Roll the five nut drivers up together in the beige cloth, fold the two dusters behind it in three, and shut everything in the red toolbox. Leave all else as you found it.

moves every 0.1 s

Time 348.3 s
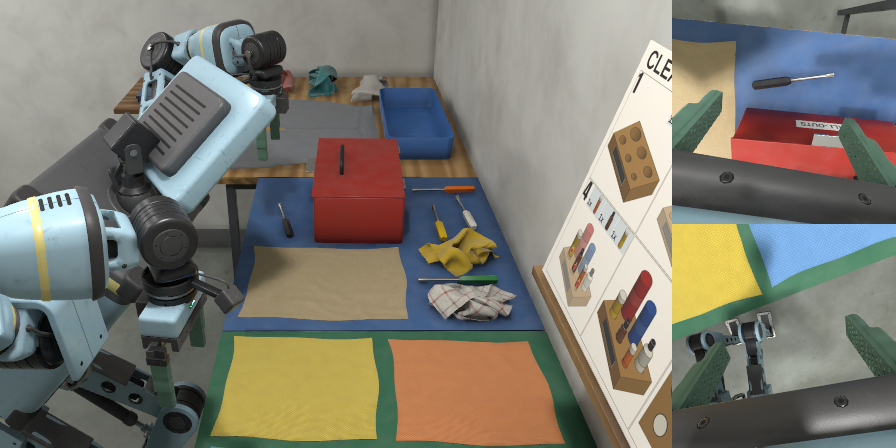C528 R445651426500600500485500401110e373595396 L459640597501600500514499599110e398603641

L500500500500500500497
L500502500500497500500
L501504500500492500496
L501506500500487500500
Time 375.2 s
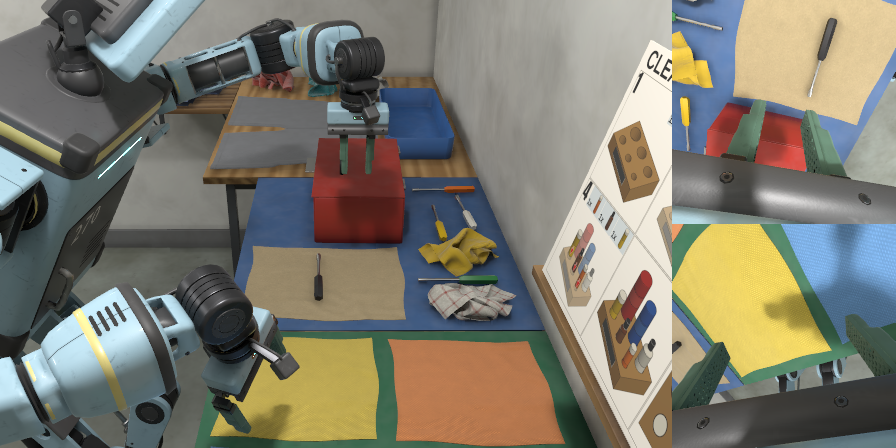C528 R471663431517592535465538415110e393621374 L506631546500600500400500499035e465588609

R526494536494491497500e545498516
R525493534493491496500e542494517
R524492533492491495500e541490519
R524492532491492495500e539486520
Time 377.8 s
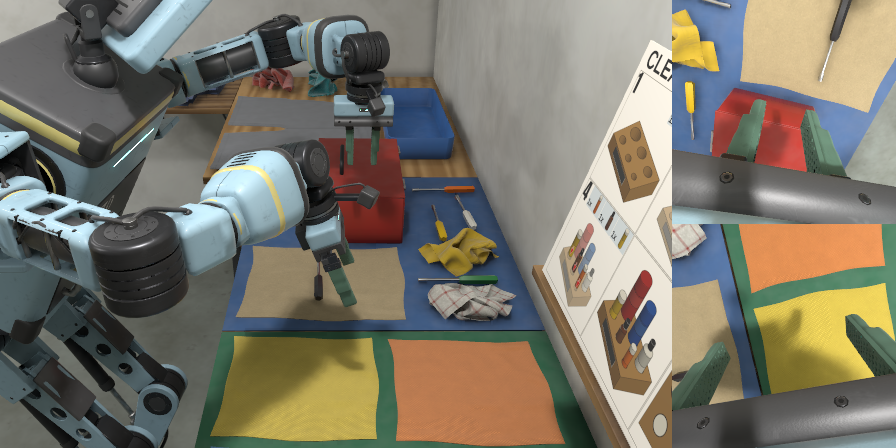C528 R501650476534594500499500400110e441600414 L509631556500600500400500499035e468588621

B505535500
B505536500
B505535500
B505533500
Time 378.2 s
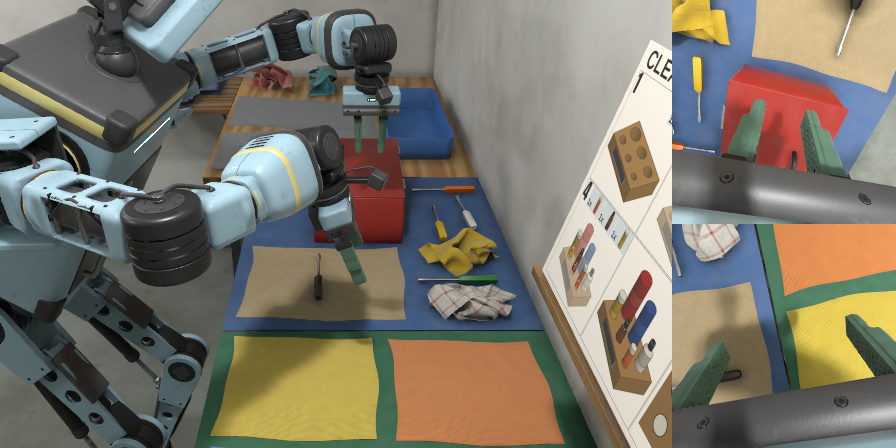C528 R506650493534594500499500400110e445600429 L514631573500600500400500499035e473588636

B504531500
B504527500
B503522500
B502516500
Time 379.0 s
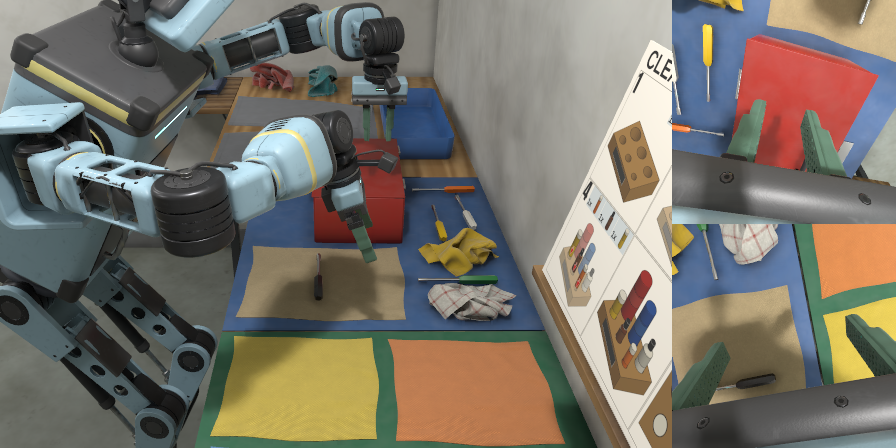C528 R511650507534594500499500400110e450600444 L519631587500600500400500499035e478588651

B532518500
B543525501
B548528501
B547527500
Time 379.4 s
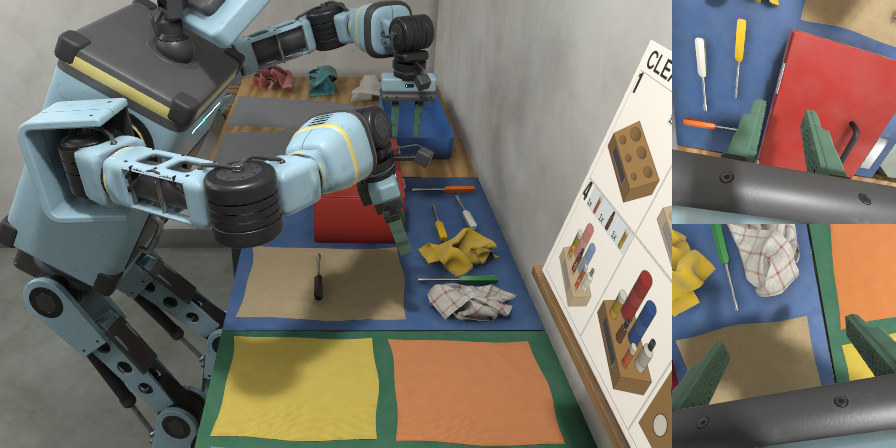C528 R526650513534594500499500400110e468600451 L534631593500600500400500499035e495588658

B540522500
B528516500
B514508500
hold
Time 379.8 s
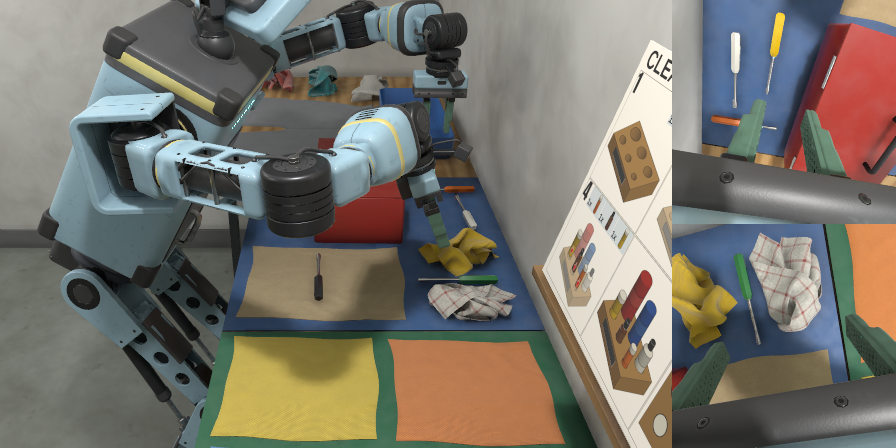C528 R544651520533594500499500400110e482600456 L552631600499600500400499499035e510588663

R496498499500500499500
hold
hold
hold
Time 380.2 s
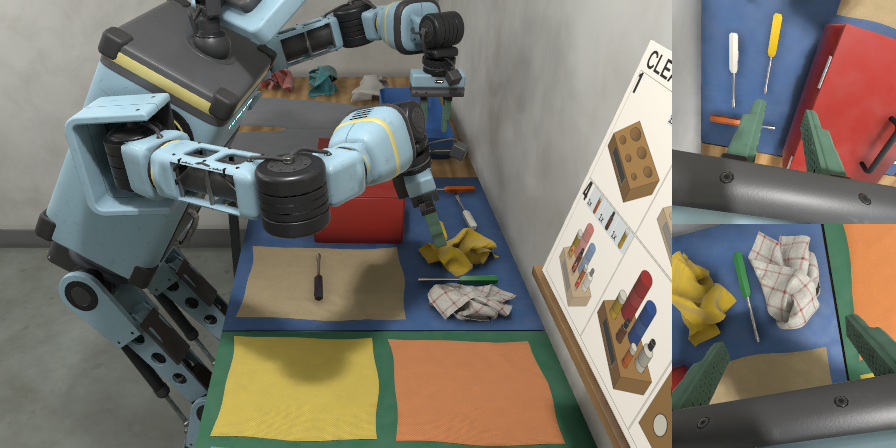C528 R543650519534594500499500400110e481599456 L551631599500600500400500499035e509588663

hold
hold
L502511501
L505523504500500500497
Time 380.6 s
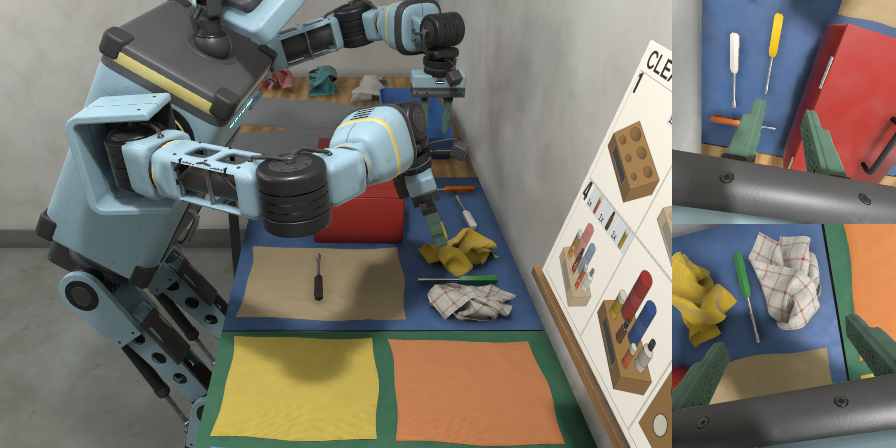C528 R543650519534594500499500400110e482599456 L551632599500600500400500499035e509589663

L507532505500499500500
L508535506500499500497
L508539506
L509542506500499500500
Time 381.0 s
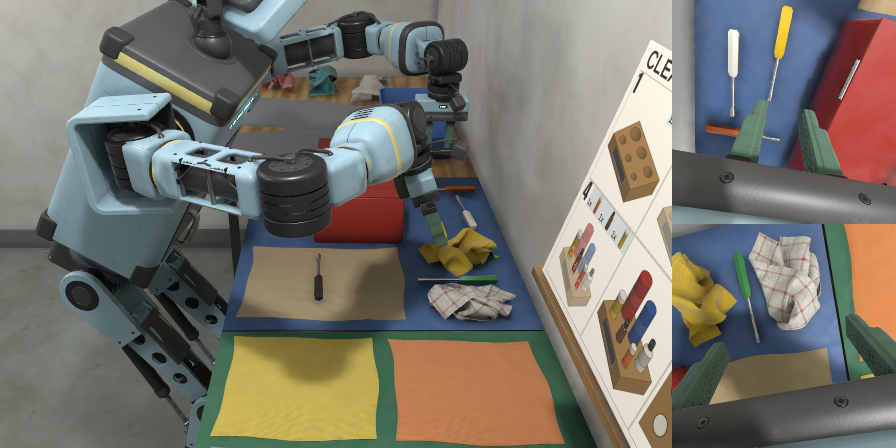C528 R543650519534594500499500400110e482599456 L554647602499600500400499498031e510596664

L508543505
L505543504
L502540502e501516500
L501538501e501514499
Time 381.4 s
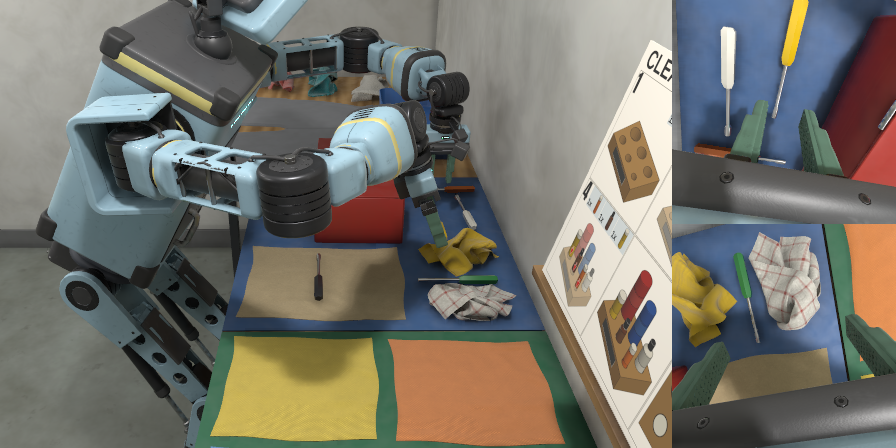C528 R543650519534594500499500400110e482600456 L557665604499600500400499497031e511604664

L501532500
L500529500
L499524499
L499520499
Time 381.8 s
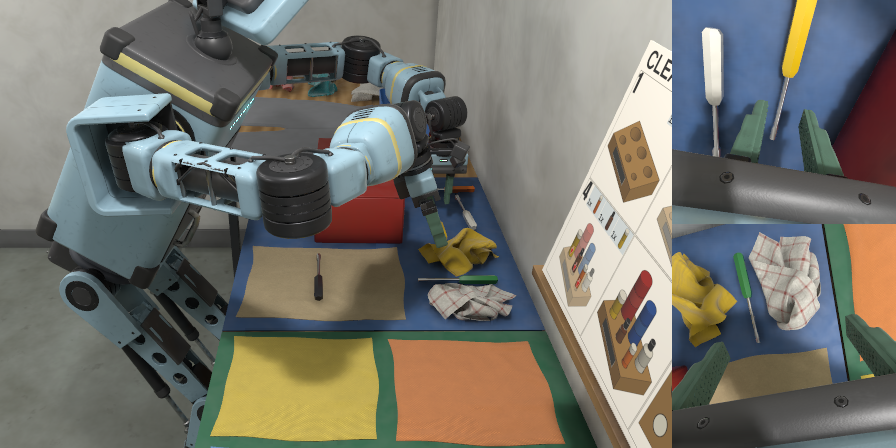C528 R543650519534594500499500400110e482600456 L557677604499600500400499497031e511610663

L500511500
hold
hold
hold
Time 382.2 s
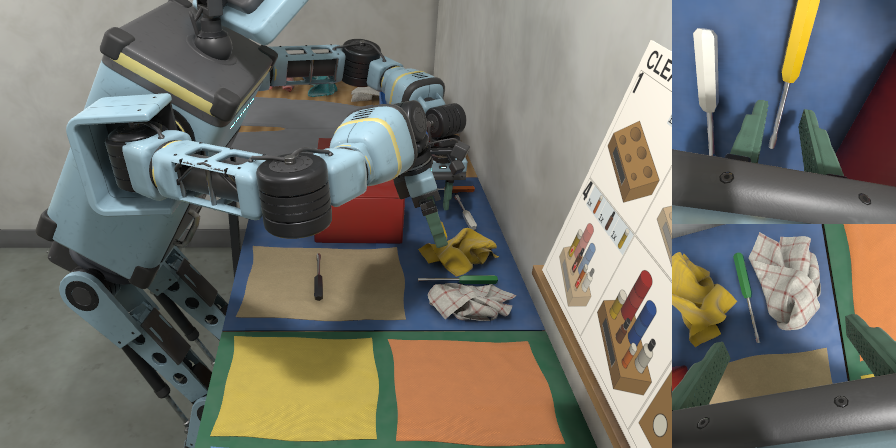C528 R543650519534594500499500400110e482600456 L557681604500600500400500497031e511611663

L500505499499500500496
L500510499500500500493
L500514500
L500513499
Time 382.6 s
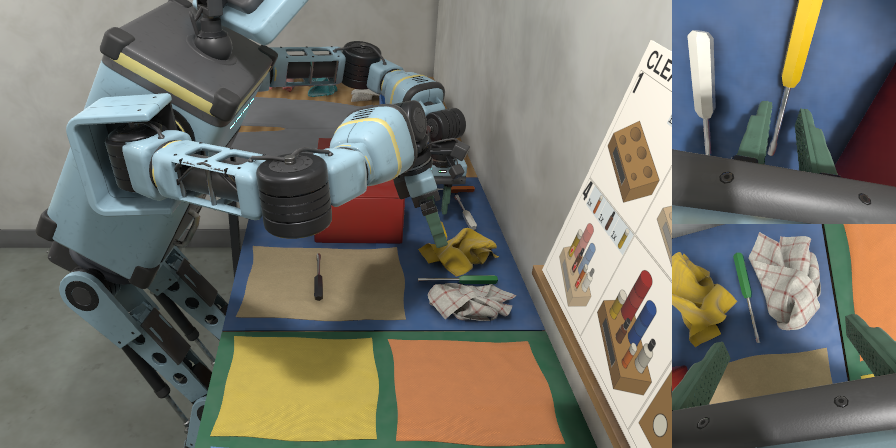C528 R543650519534594500499500400110e482600456 L557684603500600500400500497024e511613663

L500512500
L500509500
L500506500
L500502500499500500497
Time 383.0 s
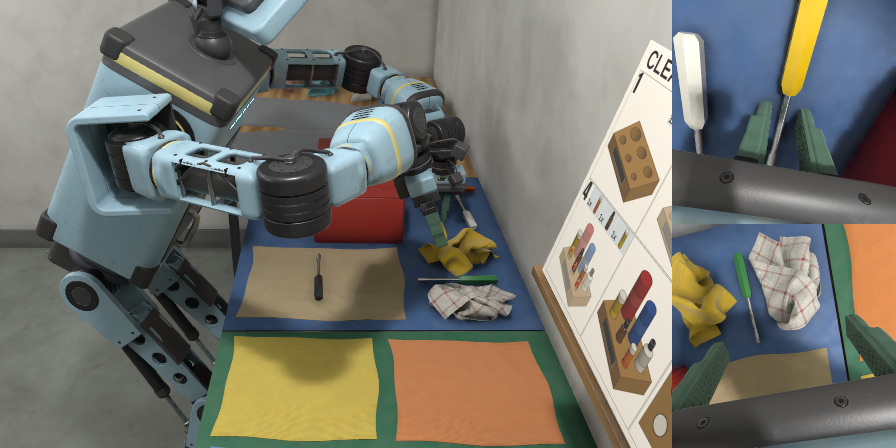C528 R543650519534594500499500400110e482600456 L557689603500600500400500497024e512615662

hold
L500500500500500500478
hold
hold
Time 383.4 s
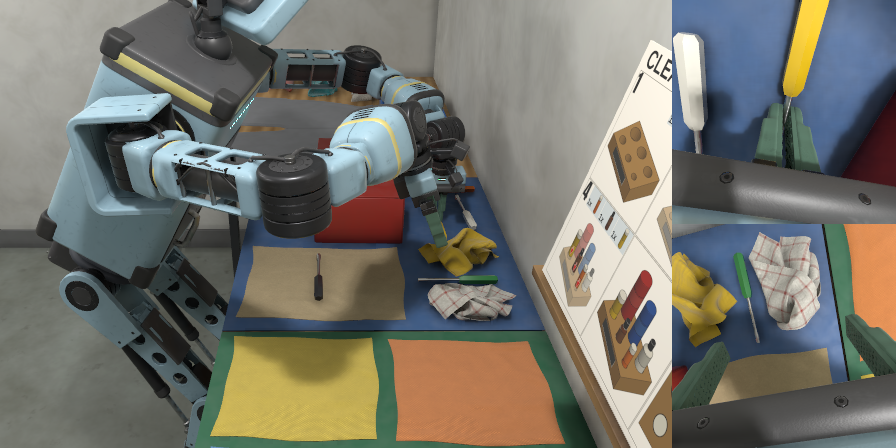C528 R543650519534594500499500400110e482600456 L557689603500600500400500497005e511615662

hold
hold
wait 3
L500488500
L500474500
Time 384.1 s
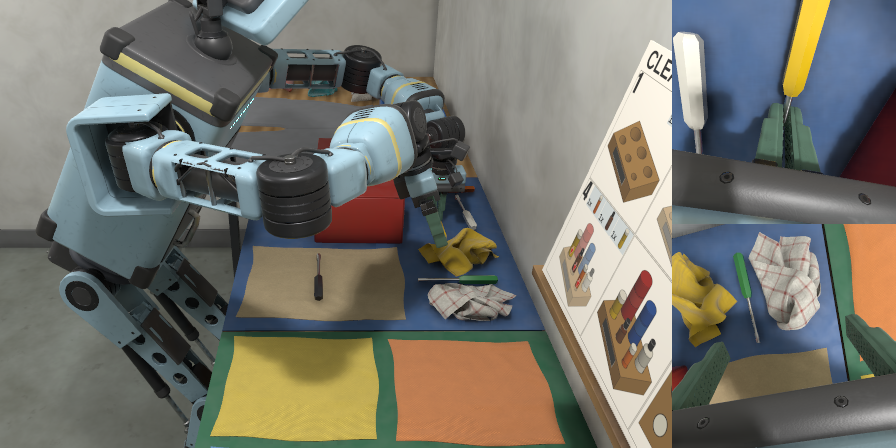C528 R543650519534594500499500400110e482600456 L557687603500600500400500497005e511615662

L499463498
L497459497e500478502
L496456495500501500500
L494455492500502500500
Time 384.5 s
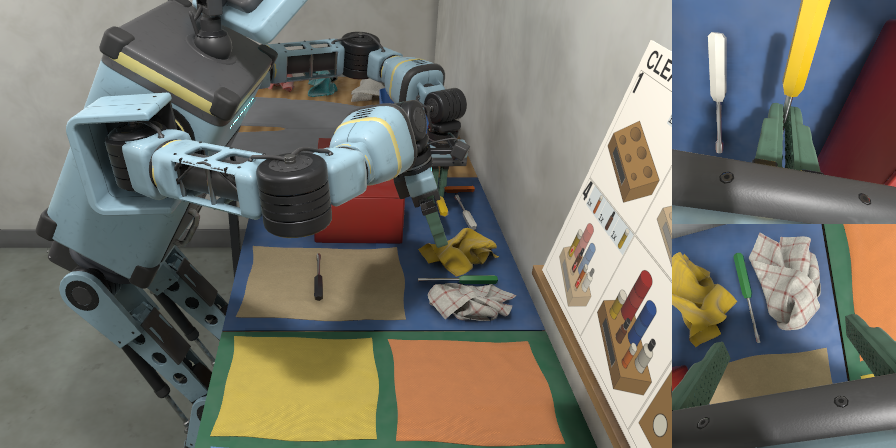C528 R543650519534594500499500400110e482599456 L557672602500600500400500498005e511606664

L489458487500502500500
L483463481
L475475474
L469484469500501500500
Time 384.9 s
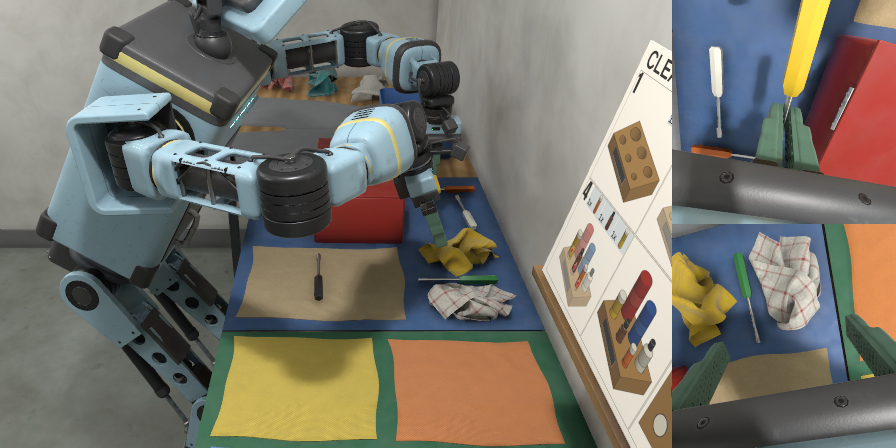C528 R543650519534594500499500400110e482599456 L549654594501600500400501500005e512599662

L466492467e505492484
L466496466e506493480
L466499466500500501500e506495479
L466500466
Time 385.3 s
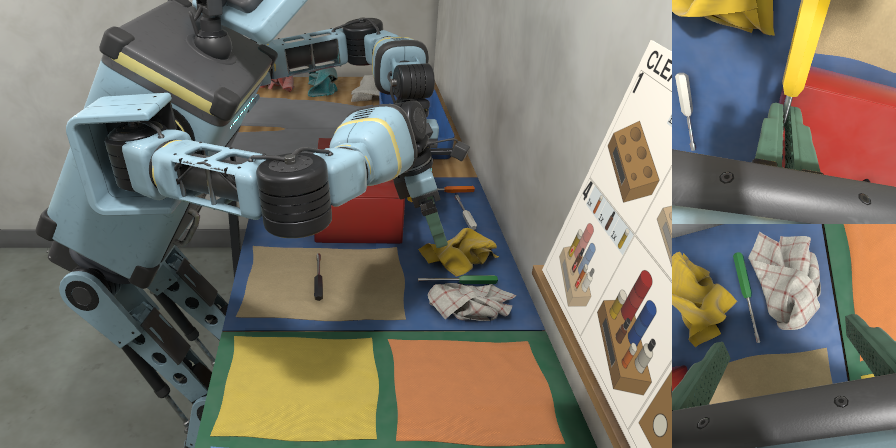C528 R543650519534594500499500400110e482600456 L534652580500600500400500501005e514596654

L466500466
L466502467
L465503467
L465505467
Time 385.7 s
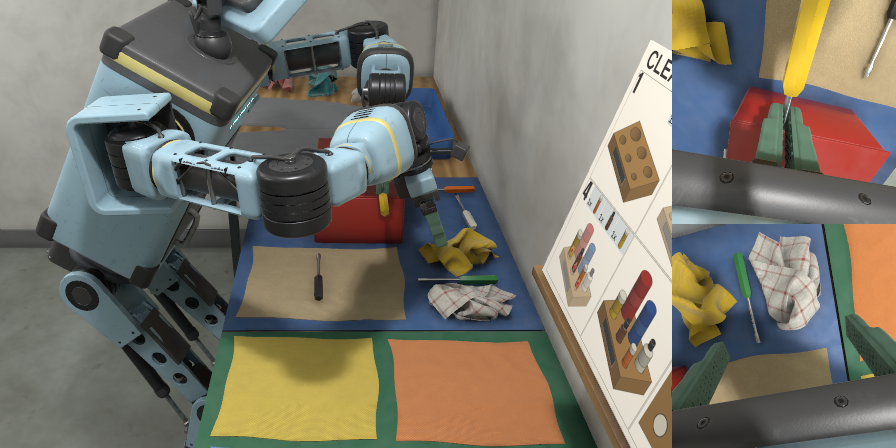C528 R543650519534594500499500400110e482599456 L520653565500600500400500500005e516596642

L465508468
L466512469e502503467
L468519473e501507469
L469526477e500511471
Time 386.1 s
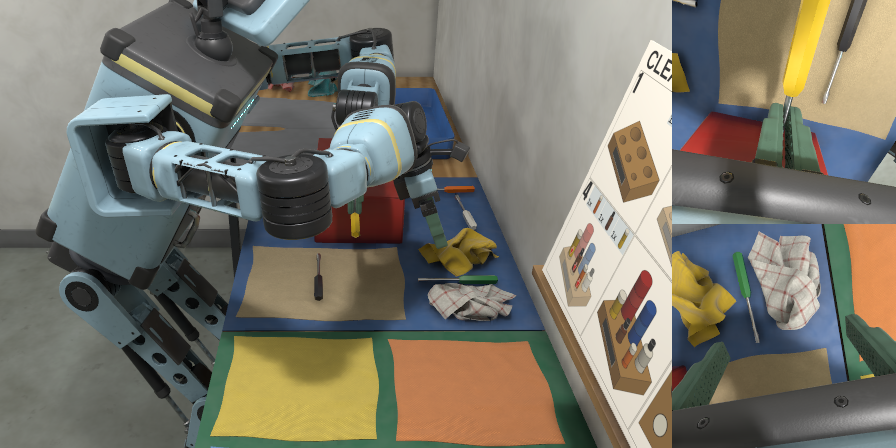C528 R543650519534594500500500400110e481600456 L507657553500600500400500500005e517598629

L472533483
L476538487
L483538491
L490531493
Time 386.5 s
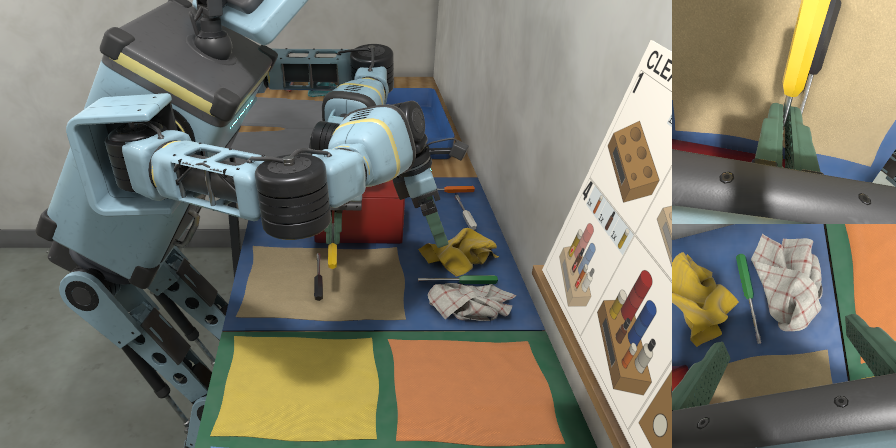C528 R543650519535594501500500400110e481600456 L495673546500600501400500501005e517605618

L494526498
L497522500
L499512500
hold
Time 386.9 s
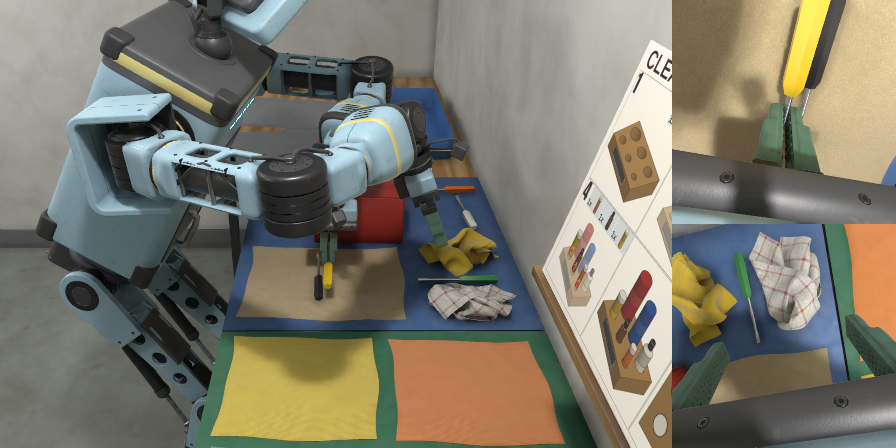C528 R543650519534594500499500400110e482600456 L494681545500600500400500501005e516610616

hold
hold
L500504500
L500509500
L500512500
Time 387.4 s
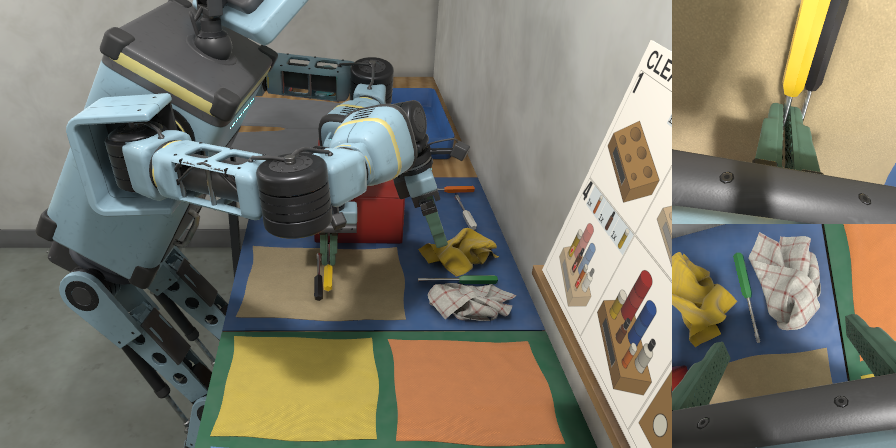C528 R543650519534594500499500400110e482600456 L494684545500600500400500501005e516611616

L500511499
L500510499
L500508500
L500505500
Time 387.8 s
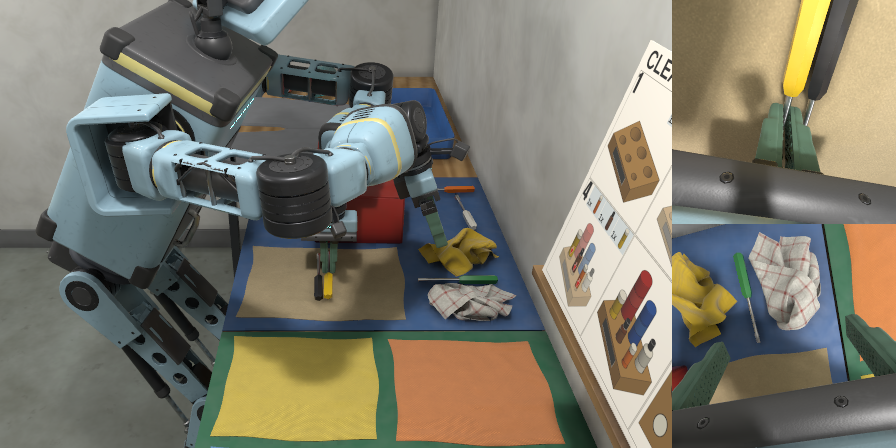C528 R543650519534594500499500400110e482600456 L494688545500600500400500501005e516614616

hold
hold
hold
L500500500500500500510
